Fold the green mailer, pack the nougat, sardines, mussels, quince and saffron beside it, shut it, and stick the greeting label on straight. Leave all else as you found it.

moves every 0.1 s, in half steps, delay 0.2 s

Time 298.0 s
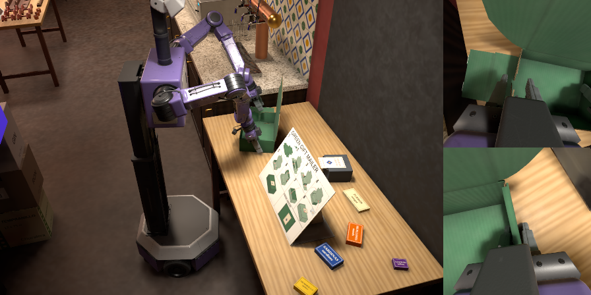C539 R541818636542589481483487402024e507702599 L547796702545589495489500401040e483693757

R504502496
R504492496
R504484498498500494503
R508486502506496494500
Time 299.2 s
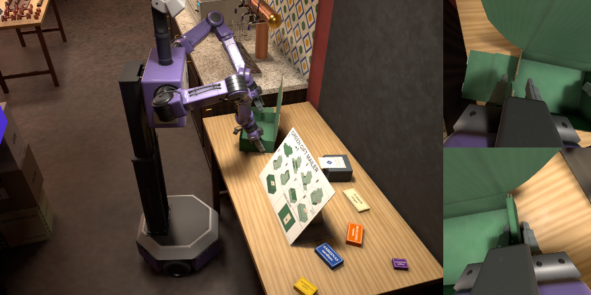C539 R544816637545589495489500401030e508699591 L547796702545589495489500401040e483693757

hold
hold
hold
hold
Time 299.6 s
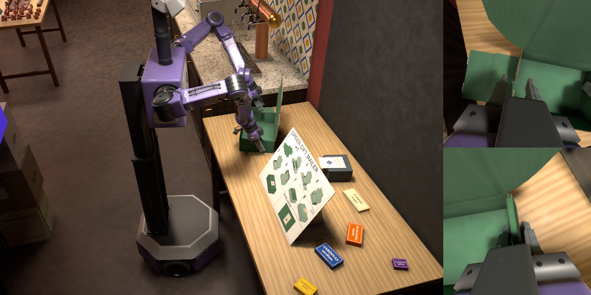C539 R544816637545589495489500401030e508699591 L547796702545589495489500401040e483693757

R500504500500502500482
R500508498500504500500
hold
R498506496 L498500500500500502509
R492506490 L486500500502500510500
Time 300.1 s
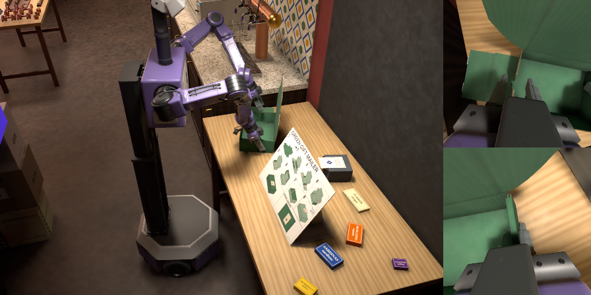C539 R544816637545589494488500401014e508700592 L547796702545589495489500401040e483693757

R484506480 L472498500502500518516
R473506466 L460496499504500524500
R461506453 L454496499504502528509
R451506441 L456496501504502528500
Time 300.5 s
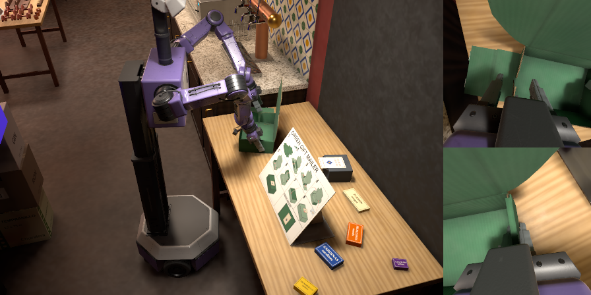C539 R543816635545589494487500401014e508699591 L544796703539592495489500401058e483692756

R447506435 L458498505502502528507
R447506435 L464502513502502528500
R451506441 L470508522498502528500e492512514
R461506453 L479518534496502528500e490528524
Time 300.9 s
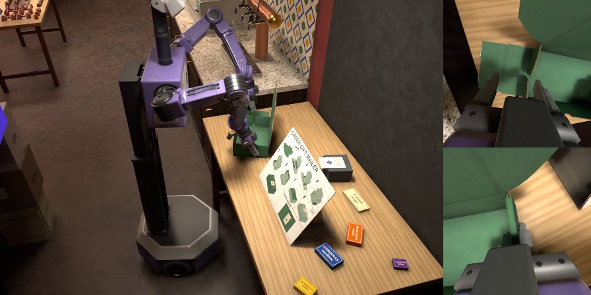C539 R535816626545589495487500401014e507696586 L536795703523597496487499401074e483688755

R473506468 L487526544492502526500
R484510482 L497538552490502524500
R492514492 L503548550490500520500
R496518496 L505560540492500514500
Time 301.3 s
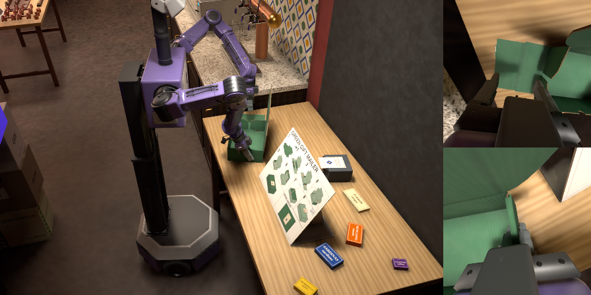C539 R528816618546589494487500401014e507695580 L532798709507599493487494401074e481692758

R498518496 L506568526494500508500
L504572514498500504500e520542494
L502572508e522540490
L502550502
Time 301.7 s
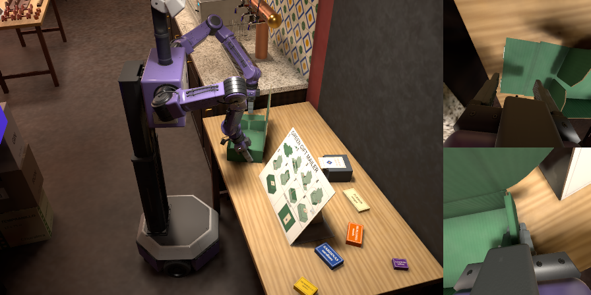C539 R528818618545589494487500401014e507696579 L533809716499599488487488402074e482699761

L502524500
hold
hold
hold
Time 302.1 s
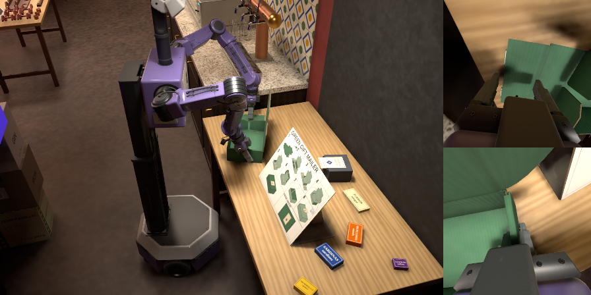C539 R528818618545589494487500401014e507696579 L533817717498599488487488402074e485705759

R500510496
hold
L500500498
L498498498
L498498498
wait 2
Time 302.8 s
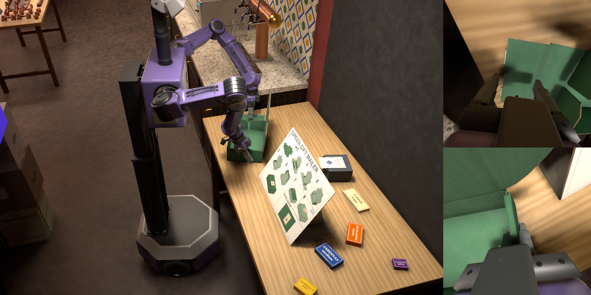C539 R528818618545589494487500401014e507696579 L533817717498599488487488402074e485705759

L502510496
L502520494
L500522494
L500518494
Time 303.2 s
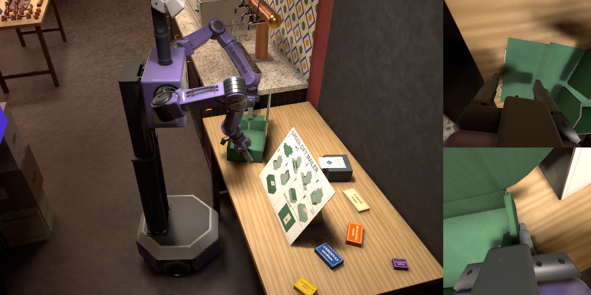C539 R528818618545589494487500401014e507696579 L533818717498599488487488402074e485705759

R500510496 L498512488
L498506482502500500500
L500504480502500500500
L500506484504500500500
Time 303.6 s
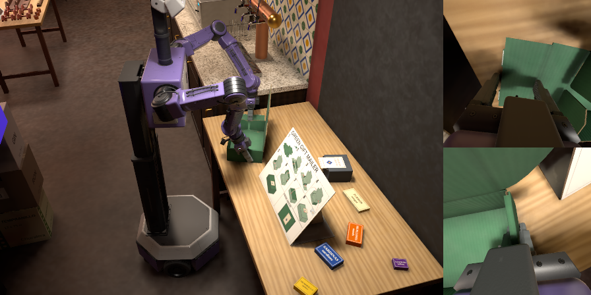C539 R528818618545589494487500401014e507696579 L533820715499599488487488401075e487706758

L500510488508500498500
L500516488512502498500
L500516488512502498500
L500512488512500498496
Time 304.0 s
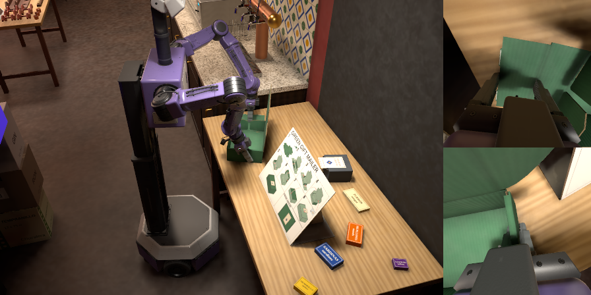C539 R528818618545589494487500401014e507696579 L532821714500600494488494401075e489705755

L498508490518500498500e525494464
L498504490532500497500
L498500490540500497500
L498498488544500497507
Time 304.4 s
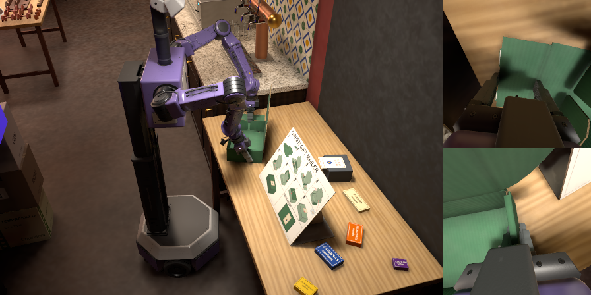C539 R528818617544589494487500401014e507696579 L533821714501600504487504401075e493702750

L498498488544500497500
L498496486546500495500
L498496484544500495500e534500393
L498496484544500497500e528508396
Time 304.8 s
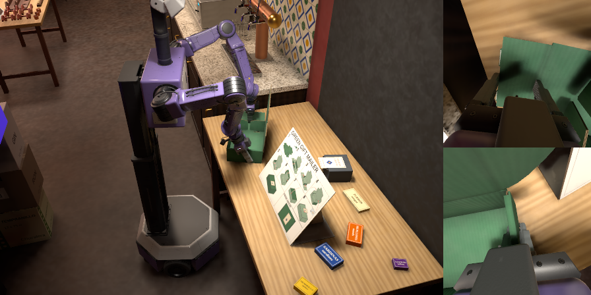C539 R527818617544589494487499401014e507696579 L533818713504595530488530405074e500696735

L498498482544502497500e522516400
L498496482540502497500
L498490478
L496484474502502502500
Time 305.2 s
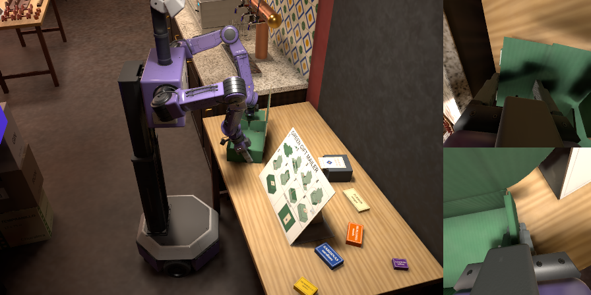C539 R527818617544589494487500401014e507696579 L532815712507583555491556418073e505696716

L497476466480502506500
L497472466464500505500
L502474500456500505500
L507478542452500505500e456472647
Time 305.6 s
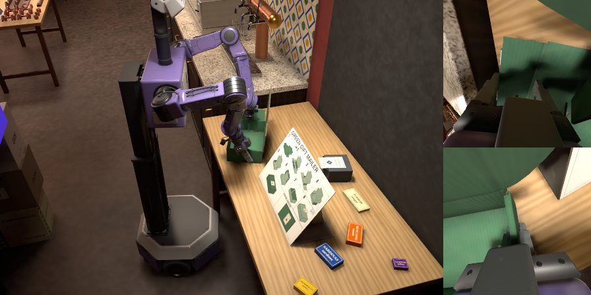C539 R527818617544589494487500401014e507696579 L532811708507582557489557419073e505694710

L515482588454500507500e437488675
L514492606454500507460e421508679
L513512594454500507460e424534651
L509530566458500505460e434548617
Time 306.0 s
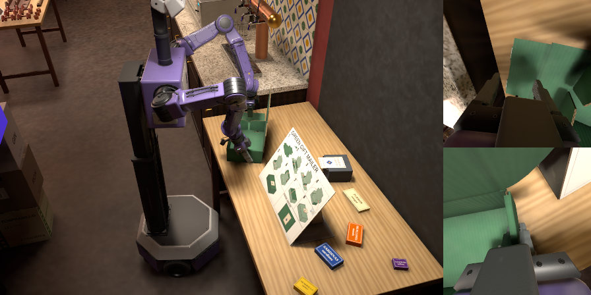C539 R527818617544589494487500401014e507696579 L533807716504595532488532406072e498689732

L505530536472500504464
L504516514486500502500
hold
hold
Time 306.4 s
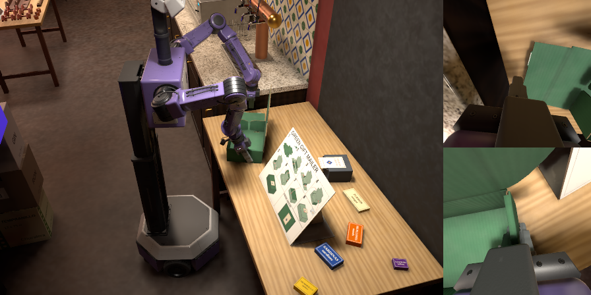C539 R527818617544589494487500401014e507696579 L534811727501600509487509401000e486695755

hold
hold
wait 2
L504540500486500502500
L504572498476500504500
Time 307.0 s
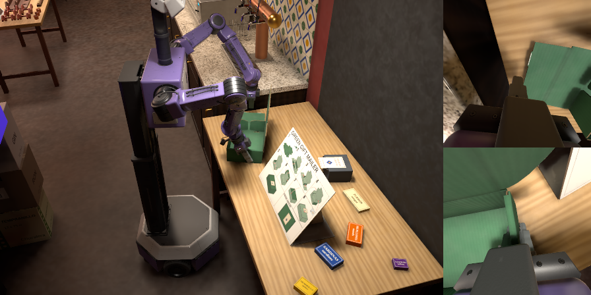C539 R527818617544589494487500401014e507696579 L534811727501600509487509401000e486696756

L502570490476500504500
L500536480484500502500
L498494472490500500500
L498466470492500500500e486490512
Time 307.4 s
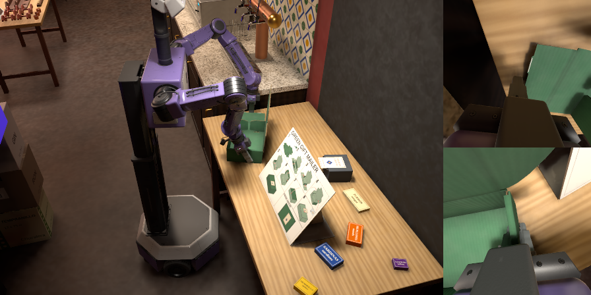C539 R527818617544589494487499401014e507696579 L534820726499600497487497401000e486703758

L497444460
L493432444492500500500
L491428424
L489434412492500502500e500464486
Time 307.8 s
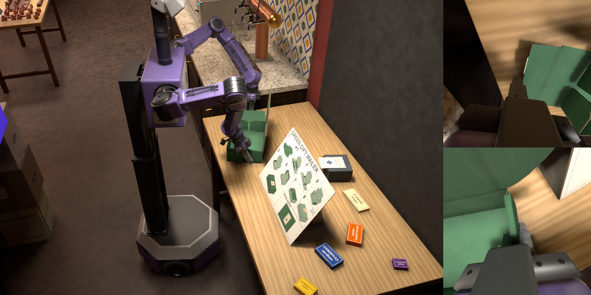C539 R528818617544589494487500401014e507696579 L534814722499600493487493401000e484702759

L491448418488500504500e500480492
L493462432480500504515
L493476444470500506500
L495488450462500505535
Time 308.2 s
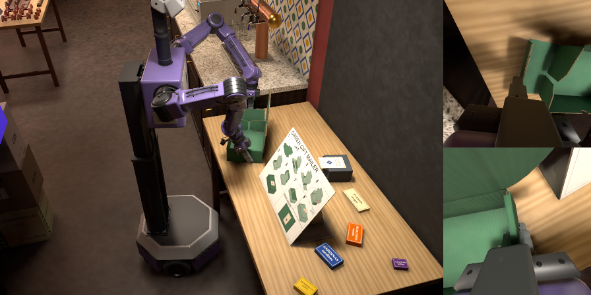C539 R528818617544589494487500401014e507696579 L532802708498599488486488402000e484696757

L495504454456500505500
L497516460454500505520
L497528464456500505500
L497532468460500505515
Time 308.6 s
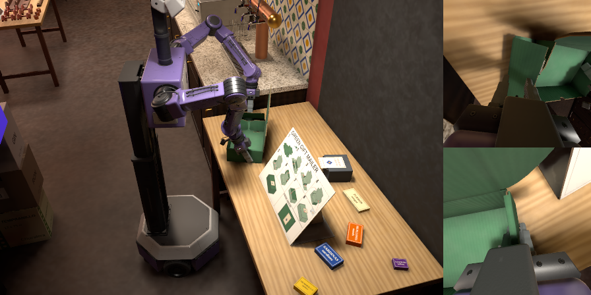C539 R528818617544589494487500401014e507696579 L531801699495594466487466407049e481700761

L497526462474500504500
L495514456488500502495
L495500446506500500500
L493494444520500498497e539462461
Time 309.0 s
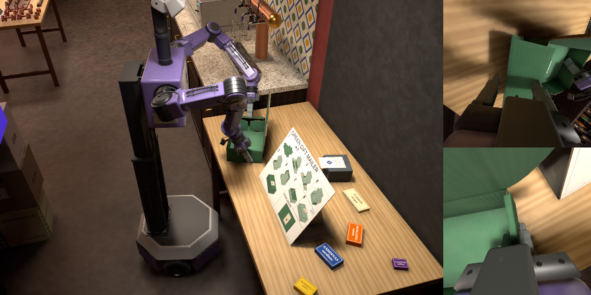C539 R528818617544589494487500401014e507696579 L530805693493584447488446417068e480710764

L493490440532500497500e553442439
L493492442540500495500e561426415
L495496452544500495500e564418393
L499502464544500493494
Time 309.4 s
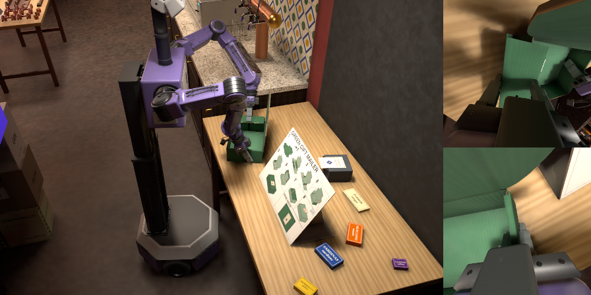C539 R528818617544589494487500401014e507696579 L529804683494590457488457411062e486706758

L504508482544498487500
L510512496540498481490
L516520504532498471500
L524528500523498462495e512444362
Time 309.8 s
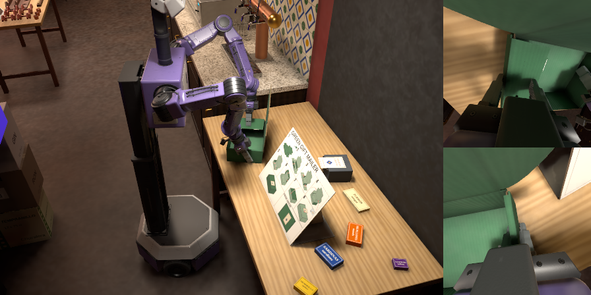C539 R528818617544589494487500401014e507696579 L528805678499599483487483402047e496692739

L526530502513498460500e504454356
L524530500505500462500e506484402
L520532498499500464497
L522534496495500462500
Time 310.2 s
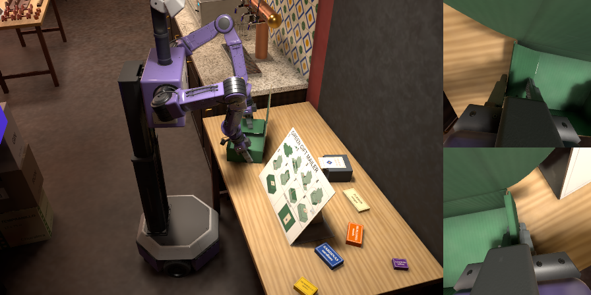C539 R528818617544589494487500401014e507696579 L531808678521598497487500401042e499681715

L524530496493500462497
L522524504492500472500
L514516510496500486486
L510510516
